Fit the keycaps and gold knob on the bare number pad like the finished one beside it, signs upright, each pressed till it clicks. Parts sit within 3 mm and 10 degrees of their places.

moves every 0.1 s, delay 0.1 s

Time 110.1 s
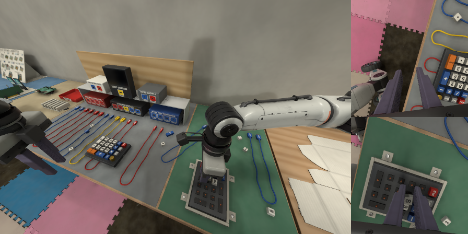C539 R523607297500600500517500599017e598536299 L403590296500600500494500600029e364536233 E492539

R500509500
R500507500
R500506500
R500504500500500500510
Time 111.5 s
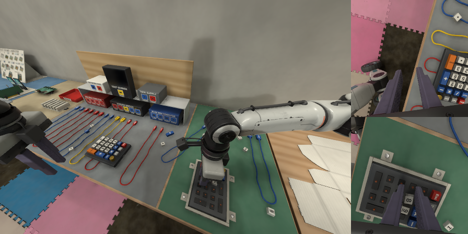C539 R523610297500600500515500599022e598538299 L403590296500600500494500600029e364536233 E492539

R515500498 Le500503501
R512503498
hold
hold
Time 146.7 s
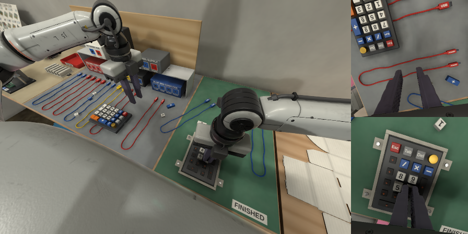C552 R527606285500600501596500473006e599532263 L457585340500600500550500587029e390532310 E525552

hold
R500505500
R500495500499500500521
R502490501500501500500
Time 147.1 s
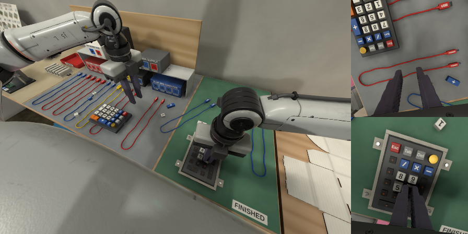C552 R527605285500600500596500473006e598532263 L457585340500600500550500587029e390532309 E525552

R504487504501502500500
R513488510500505500500e508489493
R522489517500507500500
R532490524500510500500
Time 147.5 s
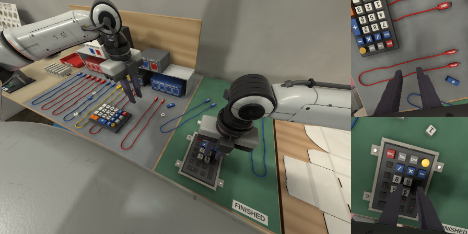C552 R531599288500600500595500467027e600528261 L457585340500600500550500587029e390532309 E525552

R540492531500513500500
R547495536500515500500
R551499539500517500500
R553502540500518500500
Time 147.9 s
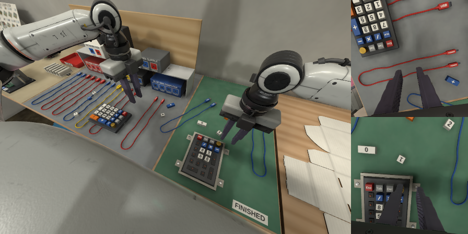C552 R549596302500600500586500449027e607527255 L457585340500600500550500587029e390532309 E525552

R552505539501518499500e503502497
R549509537501516499500e500501500
R543513533501514499500
R533516526501511499500
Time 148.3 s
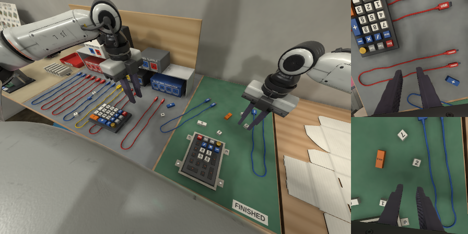C552 R571599318500600500570500429027e608528253 L457585340500600500550500587029e390532309 E525552

R523518519501508499500
R513515511501505499500
R505512505501503500500
R502506502501502500500
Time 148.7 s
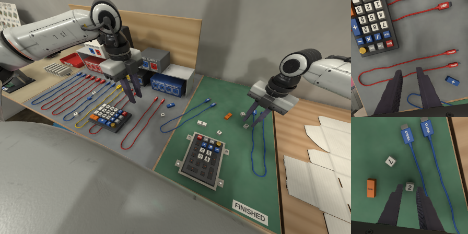C552 R580606325500600500562500422027e607532255 L457585340500600500550500587029e390532309 E525552

hold
hold
hold
hold
R500510500
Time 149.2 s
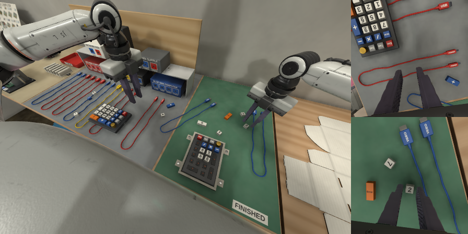C552 R580607325500600500561500421027e607533255 L457585340500600500550500587029e390532309 E525552

R500518499
R500517499
R500509500
hold
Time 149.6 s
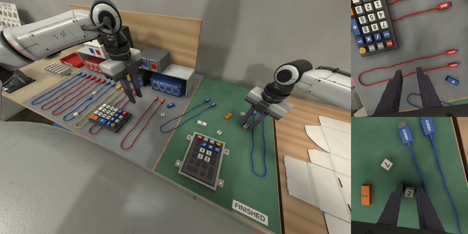C552 R580613325500600500561500421027e607536255 L457585340500600500550500587029e390532309 E525552

hold
hold
R500500500500500500472
hold
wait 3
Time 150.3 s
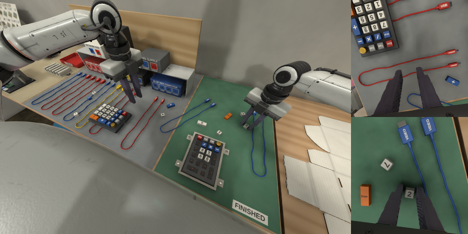C552 R580613325500600501561500421022e607536255 L457585340500600500550500587029e390532309 E525552

hold
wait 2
R500495500
R499489500
R495481497
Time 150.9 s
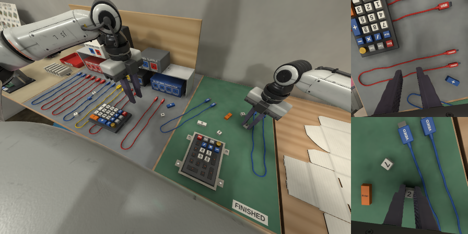C552 R580612325500600501561500421017e607536255 L457585340500600500550500587029e390532309 E525552

R489477492499498500500
R478475484499496500500e502484498
R466477476500495500500
R456482469500492500500
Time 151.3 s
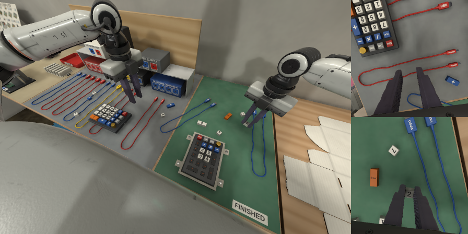C552 R573602320500600500564500423017e608532254 L457585340500600500550500587029e390532309 E525552

R450486465499490500500
R446491463499488500500e494493506
R445494462499487501500e489493510
R445498462499486501500e485496514
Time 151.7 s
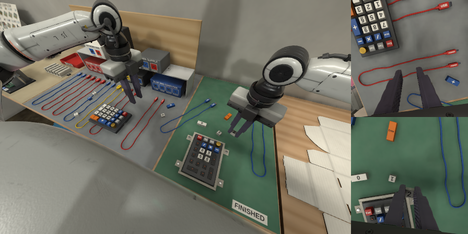C552 R551597305501600501576500434017e607528254 L457585340500600500550500587029e390532309 E525552

R446502462499486501500e483499516
R450504465499487501500
R456508469499489501500
R465510476499491501500
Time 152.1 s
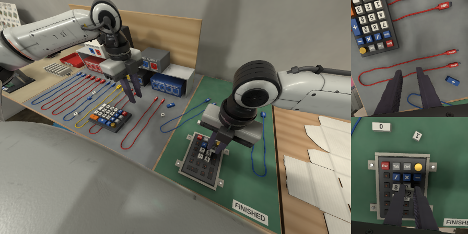C552 R529597289501600500587500451017e600526261 L457585340500600500550500587029e390532309 E525552

R474512482500493501500
R484511489500496501500
R492509495500498500500
hold
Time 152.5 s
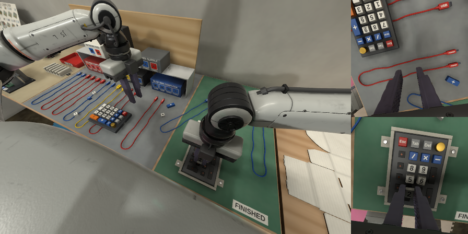C552 R519602282500600500591500458017e593528266 L457585340500600500550500587029e390532309 E525552

hold
R500500500
hold
R500501500
R500503500
R500506500
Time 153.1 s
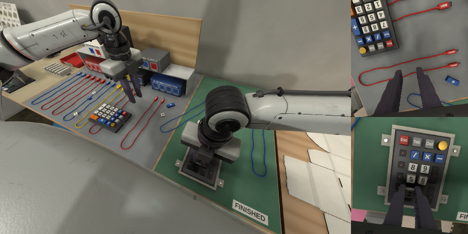C552 R519602282500600500591500459017e592529267 L457585340500600500550500587029e390532309 E525552

R500508501
R500507501
R500506500
R500504500500499500510
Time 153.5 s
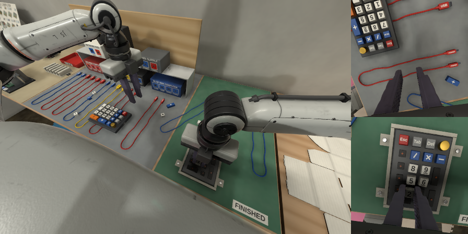C552 R519605282500600500591500459017e592531267 L457585340500600500550500587029e390532309 E525552

R500502500500499500505
hold
hold
hold
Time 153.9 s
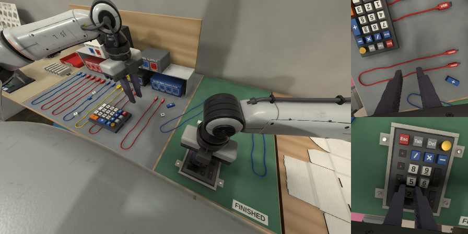C552 R519607282500600500591500460017e592531267 L457585340500600500550500587029e390532309 E525552

hold
hold
hold
R500494499
R499490498500500500486
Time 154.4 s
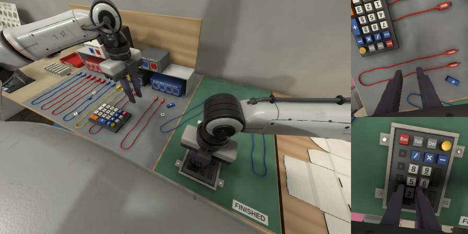C552 R519606282500600500591500460022e592531267 L457585340500600500550500587029e390532309 E525552

R499492498
hold
hold
hold
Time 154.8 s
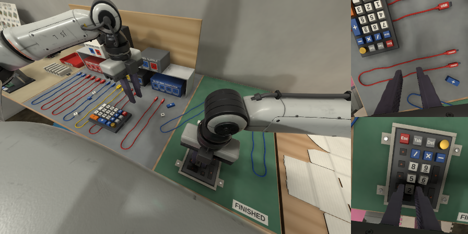C552 R519604281500600500591500460022e592530267 L457585340500600500550500587029e390532309 E525552

hold
R500501500
R500504500
R500507500
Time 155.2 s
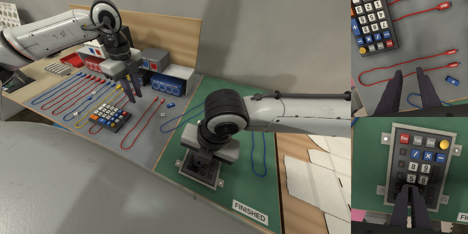C552 R519604282500600500591500460007e592530267 L457585340500600500550500587029e390532309 E525552

R500507500
R500510500
R500512500
R500515500
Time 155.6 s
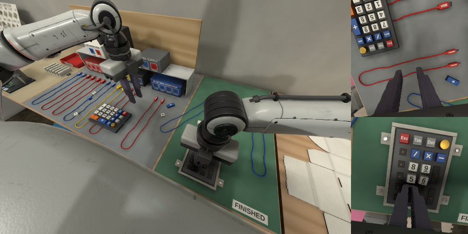C552 R519605282501600501591500460007e592531267 L457585340500600500550500587029e390532310 E525552

hold
hold
hold
R500504500 L495501503500498500495
R500495500499500501523e501495499 L488501505500495500500
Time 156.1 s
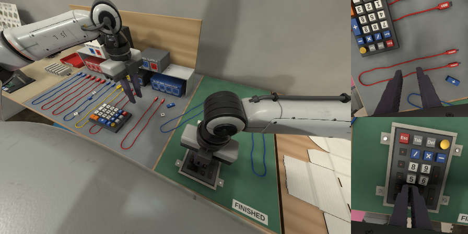C552 R519605282501600501591500460007e592531267 L457585340500600500549500587029e390532310 E525552

R501488500e502491498 L478502508500491500500
R505484499 L468503510500487500500
R516481498 L455505515500481500500
R530478497 L446506519500477500500
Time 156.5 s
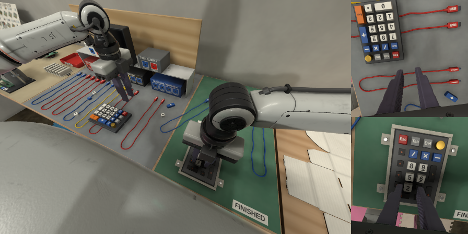C552 R520600281500600500592500460030e593528266 L445586344500600500535500594024e385532304 E525552

R545479494 L441507520500472500500
R556482492500500499500 L439507520500467501500
R563486492 L438508520500463501500
R565489492 L438510521501461501500
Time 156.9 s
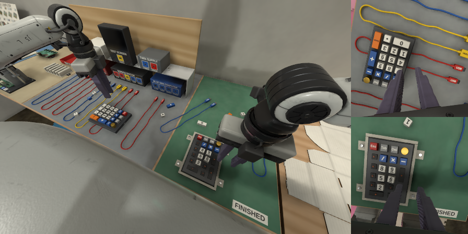C552 R541591279500600500591500460030e608524252 L419589353501600499490501599024e376533293 E525552

R565492491e534502442 L438512521501462501500
R566494491e527501441 L439514521500465501500
R566495491 L442517520500470501500
R566496492 L447521518501475501500
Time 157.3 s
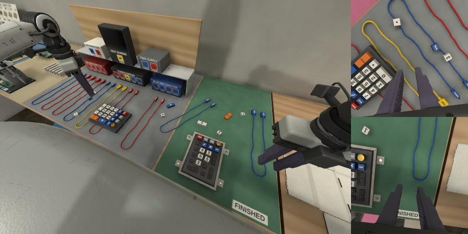C552 R570587275499600500591501460030e624525227 L392595361501600499439501579024e374533289 E525552

R566496492 L458523515501480501500
R563496492 L471524511501484501500
R555497493 L485520507501490501500
R545497494 L494514503501494501500
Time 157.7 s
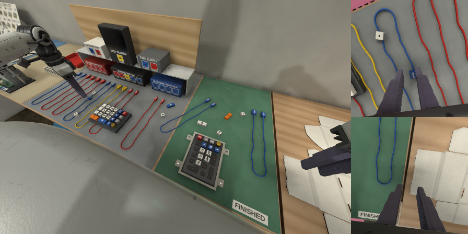C552 R597585271499600500591501460030e628528205 L375604367500600499419501559024e375534292 E525552

R531498496 L499508501
R519499498
R509500499 L500500500500500500500
hold
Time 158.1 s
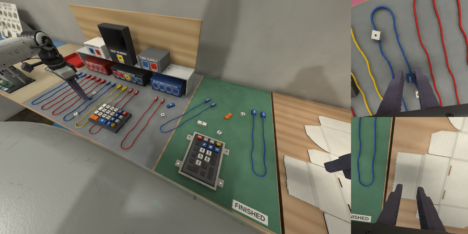C552 R609585270499600500592501460030e629529198 L375607367500600500417500556024e375535292 E525552

hold
hold
hold
L501510500500501500500
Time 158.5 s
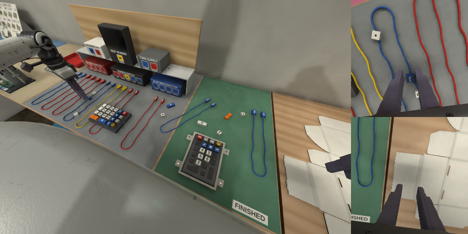C552 R609585270500600500591500460030e629529198 L375607367500600500417500556024e375534292 E525552

L502518500500502500500
L501516500
L501509500
hold
